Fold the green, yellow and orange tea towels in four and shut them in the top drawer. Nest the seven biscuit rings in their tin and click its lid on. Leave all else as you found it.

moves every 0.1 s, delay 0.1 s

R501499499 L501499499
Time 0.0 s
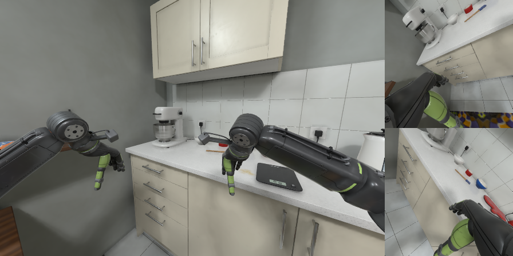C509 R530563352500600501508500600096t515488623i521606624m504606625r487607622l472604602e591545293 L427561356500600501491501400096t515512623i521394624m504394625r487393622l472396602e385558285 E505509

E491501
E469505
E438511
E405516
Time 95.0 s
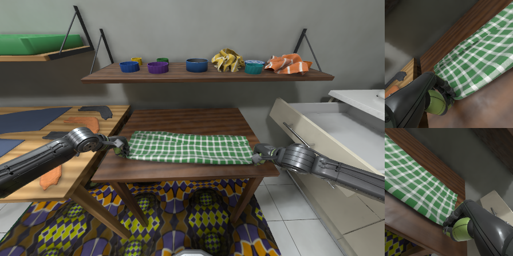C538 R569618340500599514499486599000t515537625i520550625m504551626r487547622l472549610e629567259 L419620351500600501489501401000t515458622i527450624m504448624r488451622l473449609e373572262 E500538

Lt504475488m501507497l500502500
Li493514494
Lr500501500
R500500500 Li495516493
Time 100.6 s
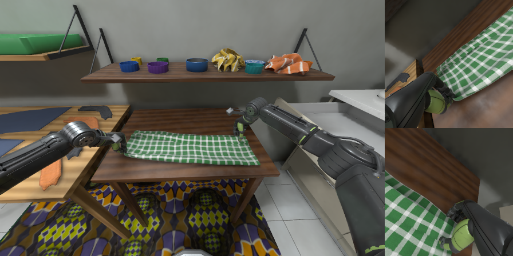C538 R561617381500598480501520598051t515514624i521580625m504580625r488579622l473582610e597567298 L419614351500600501489501401000t512456622i521449626m504448625r488453622l473451609e373571262 E500538

R500499496
R501499494
R501499492
R501499491
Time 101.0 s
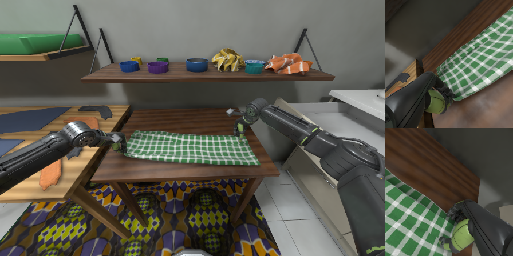C538 R561617379500598480501520598051t515514624i521580625m504580625r488579622l473582610e598567298 L419614351500600501489501401000t512456622i521449626m504448625r488453622l473451609e373571262 E500538

R501499490
R501499490
R501499490
R500499491
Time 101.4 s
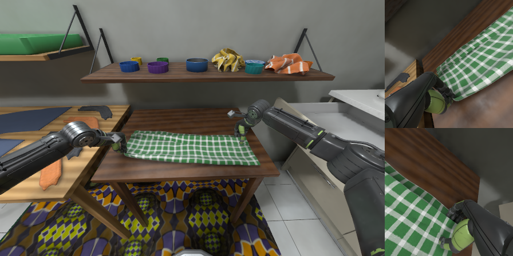C538 R561617375500598480501520598051t515514624i521580625m504580625r488579622l473582610e602567295 L419614351500600501489501401000t512456622i521449626m504448625r488453622l473451609e373571262 E500538

R500499492
R501499494
R501499495
hold
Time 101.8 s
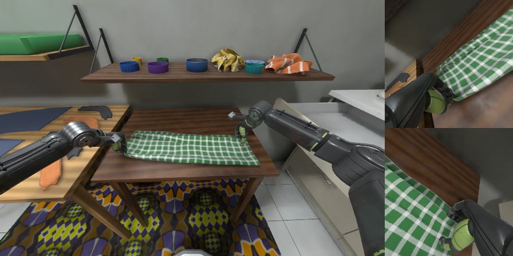C538 R561617372500598480501520598051t515514624i521580625m504580625r488579622l473582610e604568294 L419614351500600501489501401000t512456622i521449626m504448625r488453622l473451609e373571262 E500538

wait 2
R500499499t500505501i500495500m500495500r500495500l500497500
hold
R500499499501500500500t500505500i500495500m500495500r500495500l500497500
Rt500504500i500495500m500495500r500495500l500497500
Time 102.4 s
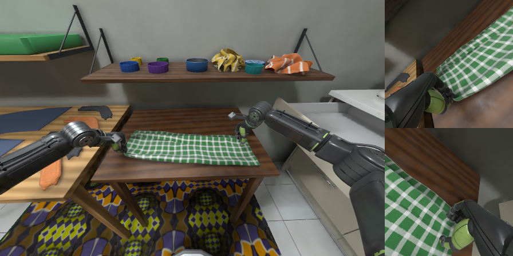C538 R561617372500598480501520598044t515517625i521576626m504576625r488576622l472580610e604568293 L419614351500600501489501401000t512456622i521449626m504448625r488453622l473451609e373571262 E500538

R501500499501500500500t500504500i500495500m500495500r500494500l500497500
R501500499502500500500t500504500i500495500m500495500r500494500l500497500
Rt500504500i500495500m500495500r500494500l500496500
R500499499502500500500t500505500i500494500m500495500r500494500
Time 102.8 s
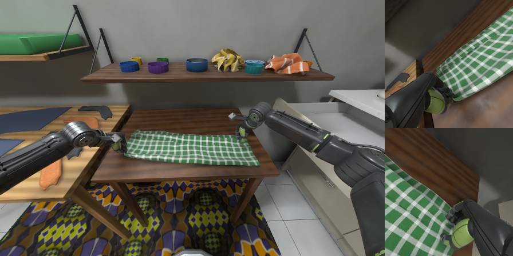C538 R561617372500598482501518598033t515522625i521570626m504570625r488569622l472576610e605568293 L419614351500600501489501401000t512456622i521449626m504448625r488453622l473451609e373571262 E500538

R500499499t500505500i500494500m500495500r500494500l500496500
R500500498502500500500t500505500i500494500m500495500r500494500l500496500
Rt500505500i500494500m500495500r500494500l500496500
R500499499501500500500t500505500i500494500m500495500r500494500l500495500
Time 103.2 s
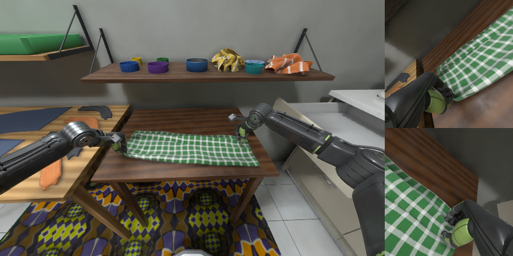C538 R561617372500599484501516599022t515527625i521564626m504565625r488562622l472572610e606568292 L419614351500600501489501401000t512456622i521449626m504448625r488453622l473451609e373571262 E500538

R501499499502500500500t500505500i500494500m500495500r500494500l500495500
Rt500505500i500494500m500495500r500494500l500494500
R501500499501499500500t500505500i500493500m500495500r500494499l500494500
R500500499502499500500t500505500i500493499m500495500r500494499l500494500
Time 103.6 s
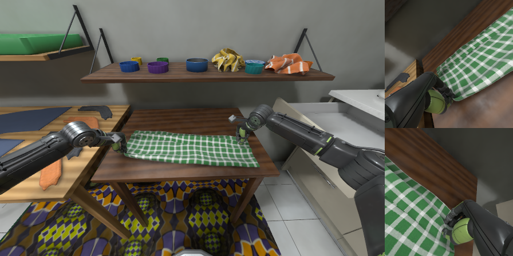C538 R561617372500599486501514599008t515534625i521556626m504557626r488554622l472565610e606569291 L419614351500600501489501401000t512457622i521449626m504448625r488453622l473451609e373571262 E500538

R500500499502500500500t500506500i500492498m500494500r500495500l500494500
Rt500506500m500494500l501494500
R500499499501500500500t500508500m500494500l501494500
R500499499502500500500t500508499l500494499
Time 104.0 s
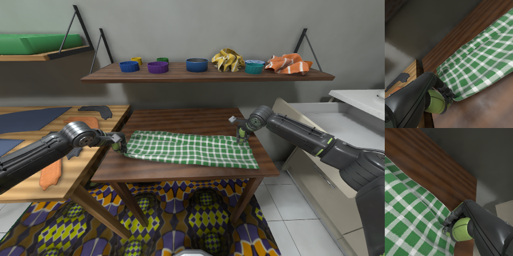C538 R561618372500599488501512599000t515537626i522550626m504551626r488548622l472557610e607569291 L419614351500600501489501401000t512456622i521449626m504448625r488453622l473451609e373571262 E500538

R501500498502500500500t502517494i498491496m501495497l500494499
Rt503531488i497485494m501491495
R500501499501500500500t505540481i497480490m501488493
R500500499502500500500
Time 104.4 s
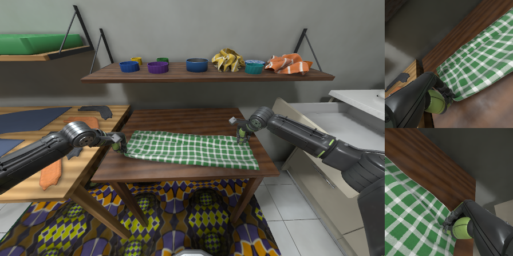C538 R561618372500600491501509600000t514539626i522549625m504549626r488547622l472550609e608569290 L419614351500600501489501401000t512456622i521449626m504448625r488453622l473451609e373571262 E500538

Rt505530484i496485492
Ri497484492
hold
Rm498489494
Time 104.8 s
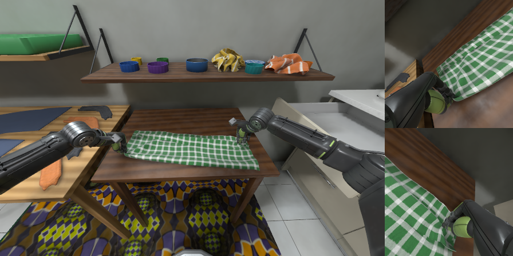C538 R561618372500600492501508600000t515549624i522546624m507548626r488547622l472549609e608570290 L419614351500600501489501401000t512456622i521449626m504448625r488453622l473451609e373571262 E500538

hold
Rt505529485
hold
hold
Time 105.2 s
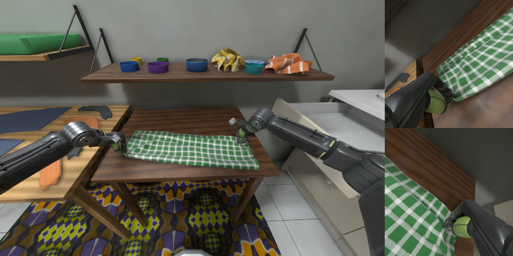C538 R561618372500600492501508600000t512550623i521546624m502548626r488547622l472549609e608570289 L419614351500600501489501401000t512456622i521449626m504448625r488453622l473451609e373571262 E500538

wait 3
R501497499
R501495498
R500492496
R500490495
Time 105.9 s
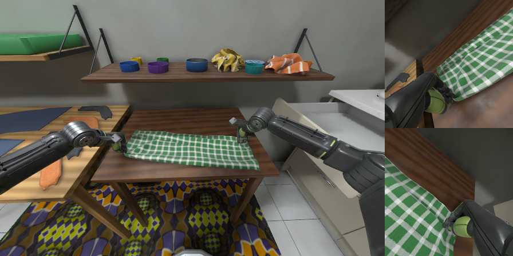C538 R561617371500600492501508600000t512550623i521547624m502548626r488547622l472549609e608569289 L419614351500600501489501401000t512456622i521449626m504448625r488453622l473451609e373571262 E500538

R500488495
R500488494
R500489495
R501490496
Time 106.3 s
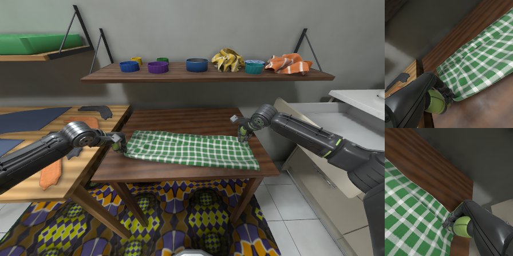C538 R561613369500600492501508600000t512550623i521547624m502548626r488547622l472549609e610568289 L419614351500600501489501401000t512456622i521449626m504448625r488453622l473451609e373571262 E500538

R501491496t502493501i500504501m502503500r500504500l500504500
R501493497i501504501
R500496498t501493500i501504501m501502500
Rt501495500i501502501
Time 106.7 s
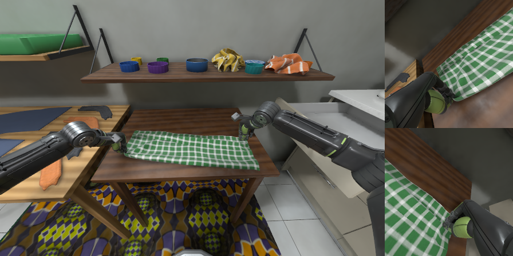C538 R561609368500600492501508600000t513549623i522548625m503550626r488550622l472552609e610566288 L419614351500600501489501401000t512456622i521449626m504448625r488453622l473451609e373571262 E500538

Rt500497500i501501501
Rt500498500
R501499498t499498500i502502501m499501501
R501498495501500500500t499488502i503510503m499509502r499508501l498508502
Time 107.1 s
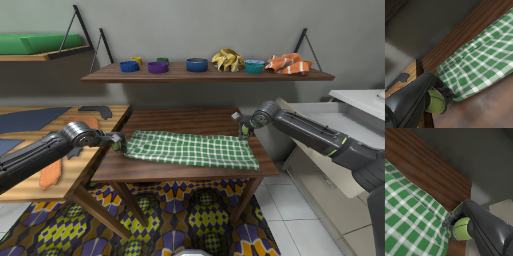C538 R561609368500600492501508600000t513548621i523548625m503550625r488551622l472553609e610566288 L419614351500600501489501401000t512456622i521449626m504448625r488453622l473451609e373571262 E500538

R501498491t498472502i503525504m498525503r499521501l498516503
R502497486501501500500t499468502i502532502m499533501r500531500l500525501
R502496482501501501500t500471500i500525500m500522499l501521499
R502496480502501501500t501483499i498516497m502513498e512495487
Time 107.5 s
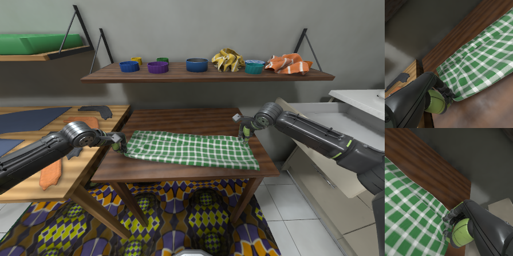C538 R562609365500600494501506600031t512524624i526569629m501573628r487571623l470570612e613566286 L419614351500600501489501401000t512456622i521449626m504448625r488453622l473451609e373571262 E500538

R503496479502501500500t501492500i497508498r500505499l501509498
R503495478t502498500i497503498l501506499
R503496478501500500500
R502496478502501500500t501500501
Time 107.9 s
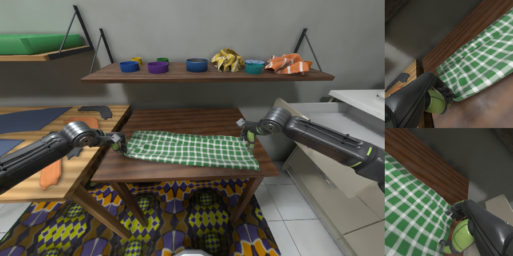C538 R563607356500600496503504600062t513508623i523585626m503585626r487585622l472586609e618565280 L419614351500600501489501401000t512456622i521449626m504448625r488453622l473451609e373571262 E500538

R502495478502501500500i499500500m500499500
R503495478502501500500
R503497478t501501500m501499499
R502500478t501501500
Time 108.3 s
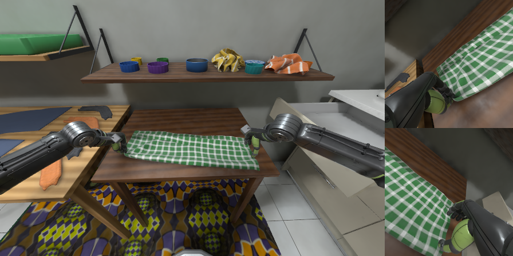C538 R564606347500600500504500600062t514508624i522585626m503585626r487585622l472587609e622564273 L419614351500600501489501401000t512456622i521449626m504448625r488453622l473451609e373571262 E500538

R502502479500501500500
R503505480
R503507481500501500500
R502512484
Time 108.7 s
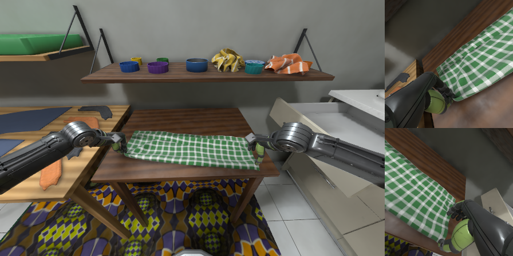C538 R565607338500600500505500600061t515509624i521585626m504584625r487585622l472587609e626564267 L419614351500600501489501401000t512456622i521449626m504448625r488453622l473451609e373571262 E500538

R502516489500501500500
R501517494
R500516498
R500513499
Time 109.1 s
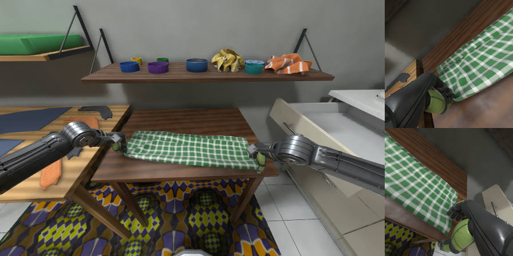C538 R565613334500600500506500600061t515509624i521585626m504584625r487585622l472587609e627566264 L419614351500600501489501401000t512456622i521449626m504448625r488453622l473451609e373571263 E500538

R500510499
hold
hold
R500499500
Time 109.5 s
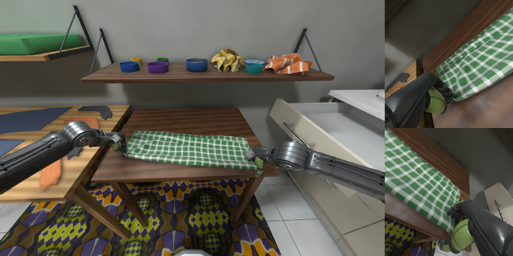C538 R565618333500600500506500600061t515509624i521585626m504584625r487585622l472587609e627567263 L419614351500600501489501401000t512456622i521449626m504448625r488453622l473451609e373571262 E500538

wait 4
R500501499
R500502499
R500503499
R500503500
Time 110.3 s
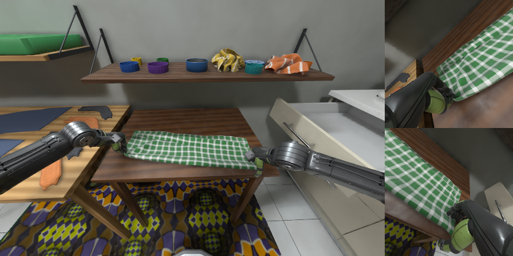C538 R565619333500600500506500600061t515509624i521585626m504584625r487585622l472587609e627568264 L419614351500600501489501401000t512456622i521449626m504448625r488453622l473451609e373571262 E500538

R500503500
R500503499
Ri499500499m500501501
R501504499
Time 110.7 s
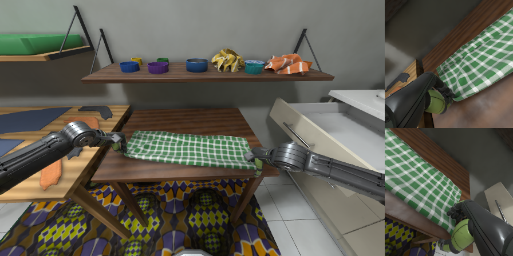C538 R565620334500600501506499600060t515509624i521584626m504583625r487585622l472587609e627568264 L419614351500600501489501401000t512456622i521449626m504448625r488453622l473451609e373571263 E500538

R501503499
Rm500502501
hold
Rm500503501
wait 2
Rt500505500i500494500m500496501r500495500l500495500
hold
Rt500505500i501494500r500495500l500495500
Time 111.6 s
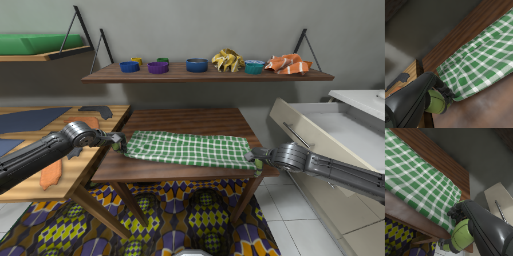C538 R565620334500600501506499600055t515511624i520581625m504582625r487582622l472584609e627568264 L419614351500600501489501401000t512456622i521449626m504448625r488453622l473451609e373571263 E500538

Rt500504500i501496500m500495500r500495500l500495500
Rt500504500i500496500r500495500l500495500
Rt500504500i500496500m500495500r500495500l500495500
Rt500504500i500496500r500495500l500495500
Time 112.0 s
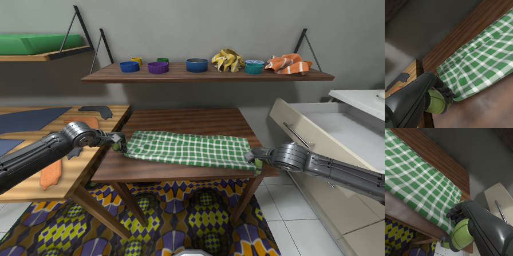C538 R565620334500600501506499600046t515517624i521575625m504579625r487576622l472577609e627568264 L419614351500600501489501401000t512456622i521449626m504448625r488453622l473451609e373571263 E500538

Rt500504500i500496501m500496501r500495500l500495500
Rt500504500i500496501m500496501r500495500l500495500
Rt500504500i500495500m500496500r500495500l500495500
Rt500504500i500493499m500495500r500495500l500495500
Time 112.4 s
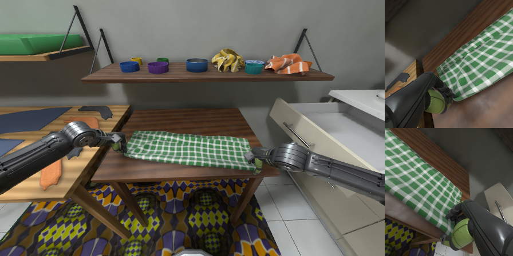C538 R565620334500600502506498600037t515521624i521572626m504575625r487570622l472571609e627568264 L419614351500600501489501401000t512456622i521449626m504448625r488453622l473451609e373571263 E500538

Rt500504500i500493499m500495500r500495500l500495500
Rt500504500i500495500m500496500r500495500l501494500
Rt500504500i500496500m500496500r500495500l501494500
Rt500504500i500496500m500496501r500495500l500494500
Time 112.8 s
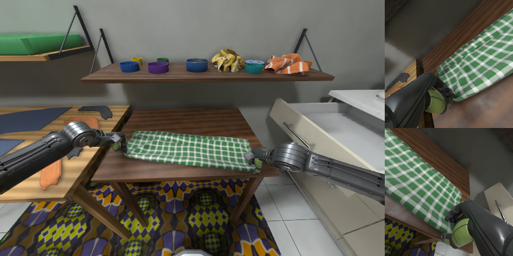C538 R565620334500600501506499600028t515525624i521566625m504570625r487564622l472565609e627568264 L419614351500600501489501401000t512456622i521449626m504448625r488453622l473451609e373571263 E500538

Rt500505500i500495500r500495500l500495500
R500504497t500505500i500495500m500496500r500494500l500495500
Rt500505500i500495500m500495500r500494500l500494500
Rt500506500i500494500r500494500l500494500
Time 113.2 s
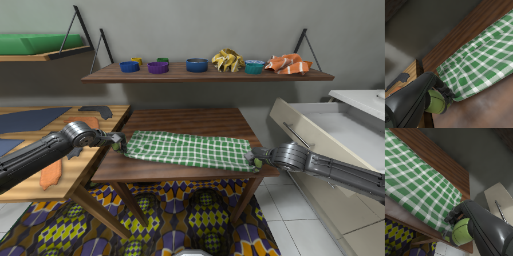C538 R565620334500600501506499600018t515530625i521562626m504565625r487557622l472557609e627568264 L419614351500600501489501401000t512456622i521449626m504448625r488453622l473451609e373571263 E500538

Rt500506500i500494500m500496501r500494500l500494500
R501504498t500506499i500497499m500495500r500494500l500495500
Rt500507499i500499499m500495500r500495500
R501503498t500506500m500495500
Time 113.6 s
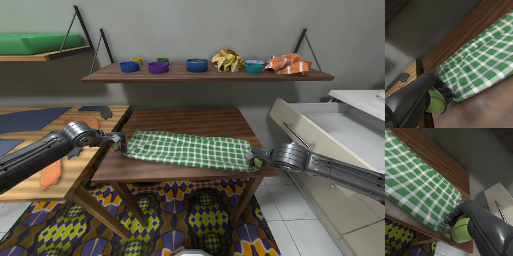C538 R565619334500600501506499600009t515535625i521557626m504561625r487550622l472551610e627568264 L419614351500600501489501401000t512456622i521449626m504448625r488453622l473451609e373571263 E500538

Ri500501500m500495500
Rt500506500m500501500
R501504498t500508499
Rt500508499
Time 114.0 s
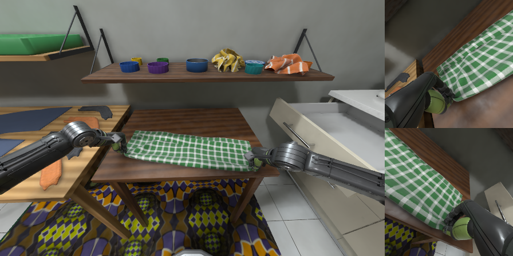C538 R565619334500600501506499600003t515539626i521558625m504558625r487547622l472549609e627568264 L419614351500600501489501401000t512456622i521449626m504448625r488453622l473451609e373571263 E500538

R501503499t501513495i500495498m500496499r500505500l501505500
Rt502524489i499488496m500492498
Rt504532482i499483493m501489496
hold
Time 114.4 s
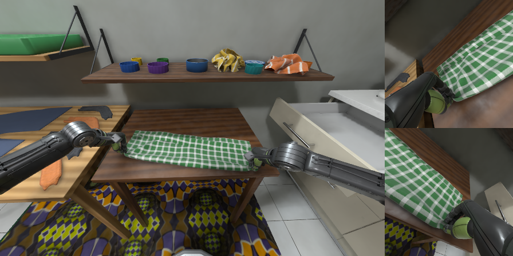C538 R565620334500600501506499600000t515542625i521557625m504558625r487551622l473553609e627568264 L419614351500600501489501401000t512456622i521449626m504448625r488453622l473451609e373571263 E500538

hold
Ri498485494
R500503499
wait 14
R501501499 L500497500
R501498500 L501496500
R502494502 L501494499500499500500
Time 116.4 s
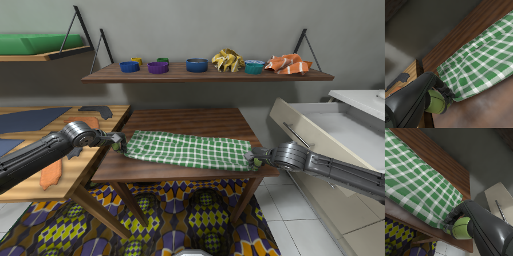C538 R565620334500600500506500600000t516542625i522556625m505558625r487552622l473554609e627568264 L419614351500600501489501401000t512456622i521449626m504448625r488453622l473451609e373571263 E500538

R502490503500499500500 L501492499
R501487503 L500491499500499500500
R501486503 L501491498500499500500
R501486504 L501491498500499500500
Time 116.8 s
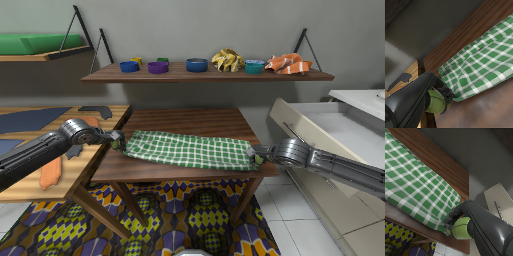C538 R566617335500600500505500600000t516543625i522556625m505558625r487552622l473554609e627567264 L419611351500600501490501401000t512456622i521449626m504448625r488453622l473451609e373570263 E500538

R501486504 L501490499500499500500
R501486504 L501490499500498500500
R502486504500499501500 L501491499
R502487503 L500492499499499500500
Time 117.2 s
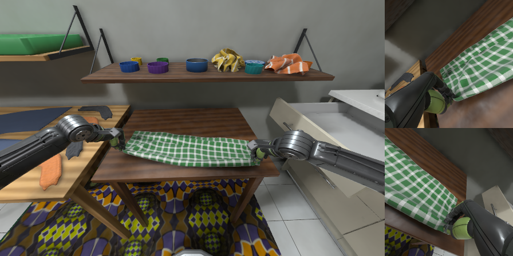C538 R566611337500600500505500600000t516543625i522556625m505558625r487552622l473554609e627566265 L419608350500600501492501400000t512456622i521449626m504448625r488453622l473451609e373569263 E500538

R502488503 L500492499
R501490502 L501493499500499500500
R500493502 L501495499
R500496501 L500497499
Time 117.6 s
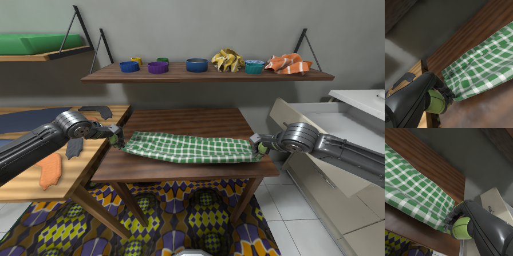C538 R567606338499600500504500600000t516543625i522556625m505558625r487552622l473554609e626564265 L420604350500600500494500400000t512456622i521449626m504448625r488453622l473451609e373569264 E500538

hold
hold
hold
R500495499 L500495498
R500490500 L500490498
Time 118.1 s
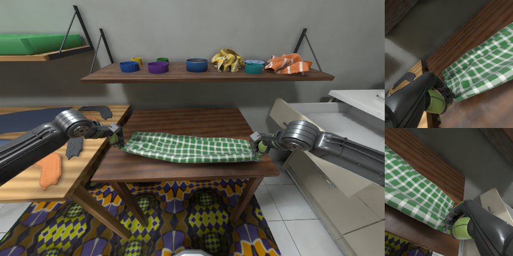C538 R567605339499600500504500600000t516543625i522556625m505558625r487552622l473554609e626564266 L420604350500600500494500400000t512456622i521449626m504448625r488453622l473451609e373569264 E500538

R501485501500499500500 L500485497500499500500
R501482501 L500482497
R501479501 L501479496500499500500
R500478502500499500500 L501479495500499500500
